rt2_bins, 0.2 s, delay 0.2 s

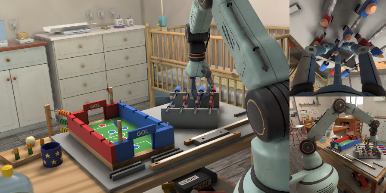R -217 -570 86, -6 -6 -100, 77 -64 0, 27, tips 0 -22 146, 19 11 146, -18 11 147. Base. Camera 519 505 489, -41 -87 -29, -89 44 -7

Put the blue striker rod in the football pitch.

0 128 128 128 128 128 128 223 128 128 128 128 128 128 128 127 128 128 128 128
